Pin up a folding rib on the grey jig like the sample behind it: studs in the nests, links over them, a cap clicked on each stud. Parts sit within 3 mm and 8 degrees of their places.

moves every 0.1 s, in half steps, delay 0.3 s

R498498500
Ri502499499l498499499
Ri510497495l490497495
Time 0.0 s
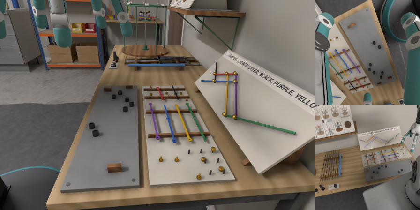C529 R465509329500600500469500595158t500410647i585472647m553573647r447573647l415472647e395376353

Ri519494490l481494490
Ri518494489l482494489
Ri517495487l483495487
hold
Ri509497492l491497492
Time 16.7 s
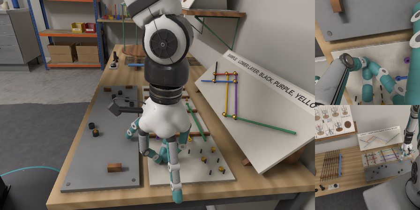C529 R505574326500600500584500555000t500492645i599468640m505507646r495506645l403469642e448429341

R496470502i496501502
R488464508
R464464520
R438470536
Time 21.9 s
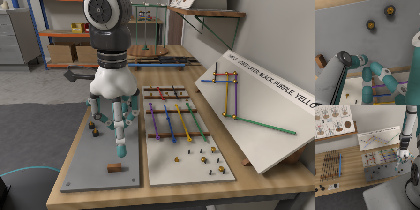C529 R480566343499600500584500555010t500487646i611464631m508510646r492510646l390464631e440410350

R590510455
R566508469
R540504480
R516500490
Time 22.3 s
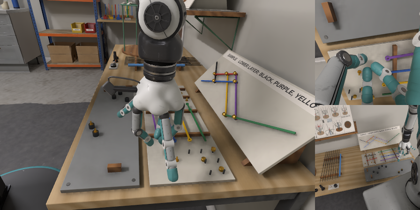C529 R504567331499600500584501555011t500486647i611464631m509511646r492511646l389464631e446422345

hold
hold
hold
hold
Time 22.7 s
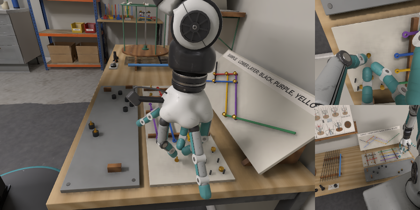C529 R514568326499600500584500555011t500486647i611464631m509511646r492511646l389464631e448430342

hold
R498510502
R496520504
R496524504
R498518502
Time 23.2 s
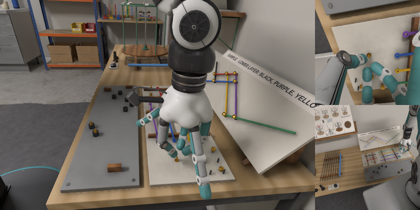C529 R514568326500600500584500555011t500486647i611464631m509511646r492511646l389464631e448430342

R498512500
R498506500
R500502500
hold
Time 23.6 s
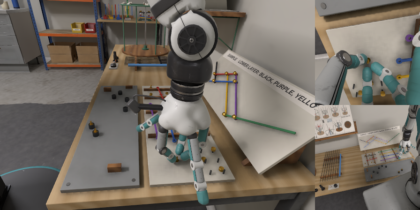C529 R514573327500600500584500555011t500486647i611464631m509511646r492511646l389464631e450433342

hold
Rt500502500m499499500r501500500
Rt500505500m497497500r503497500
Rt500503498i501500499m498498499r501498499l499500499
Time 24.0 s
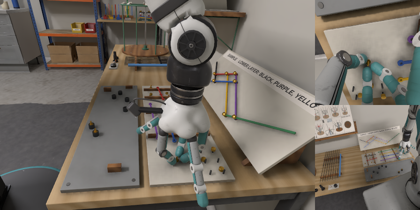C529 R514574327500600500584500555011t500486647i611464631m509511646r492511646l389464631e450434342

Rt500501500m499500500r500499500l498500498
Rm499500500
Rt500504499i501500499m497498499r503498499l499500499
Rt500501500i502499498m499500500r501500500l498499498
Rt500501500m499499500r501500500
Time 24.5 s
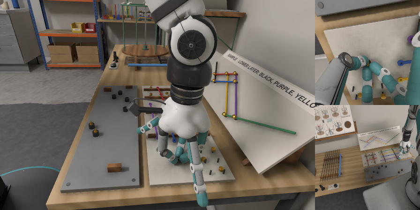C529 R514574327500600500584500555006t500489646i611464631m507509646r493509646l389464631e450434342

Rt500504498i501500499m497496498r503497498l498499498
Rt500508495i497501502m494493495r505494495l502501502
Ri494502505r505494496l506502505
Rt500504498i494502505m496496497r503497498l507502506
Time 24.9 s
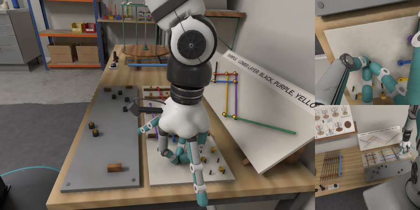C529 R514574327500600500584500555005t500491646i611464631m507509647r493509646l390464632e450434342

Rt500502499i497501503m498497498r501500500l506502505
hold
Rt500502499m499497498
hold
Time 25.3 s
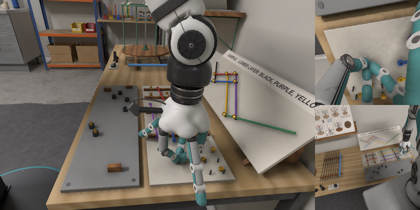C529 R514574327500600500584500555000t500493645i603466638m505507646r494506645l394466636e450434342

R498496500i499500501
R498488500l499500499
R498480500t500502499i500501500
R496470504500502498500i502500499
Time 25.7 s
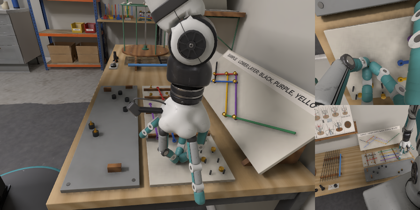C529 R514574327500600500584500555001t500493645i602467638m506508646r494507645l398467638e450434342

R490464510500506500500
R478462528500514500500i500499500
R462470552500524500500i500499500
R445482576500536500500i501500499l496498497
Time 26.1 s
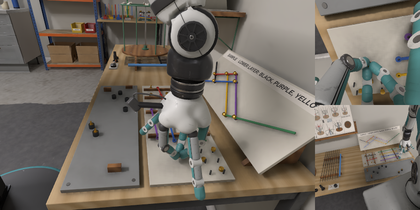C529 R514571327500600500584500554001t500493645i602467639m506507646r494507645l400468640e449431343

R431492591500544500500
R427496599500546500500i501500500m498496498r501498499
R427498599500548502500t500503498i501500499l499500499
R425500599502548502500t500504498i499500500m498495498l501501501
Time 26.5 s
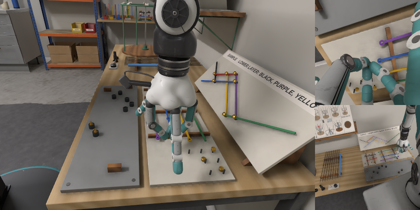C529 R507565337500600500592500538001t500493645i603466638m506507646r494507645l400468640e446421348

R425502597502548500500i497501502l502501501
R431502591500546500500i494502504r502498499
R439502582500540500500i494502504m497495497
R456502560502530500500i496501502l504501502
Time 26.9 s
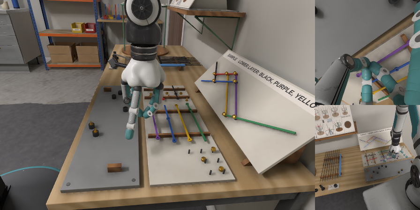C529 R491565359500600500600500504001t500493645i601467639m506507646r494506645l399467639e442412361

R472500536502518500500l506502504
R488500514502508500500i498500501l506502504
R494500502t500503498i497501501m498496497r501499499
R498498498t500502499i499500500m498497498r501500500l500500499
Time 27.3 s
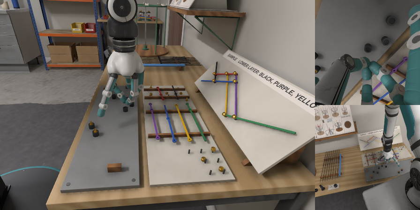C529 R478565377500600499597499474001t500493645i595469643m507507646r494506645l401468640e439409372

Ri501500499l497499498
Ri503499498l498499498
Rr501499499
R498506498
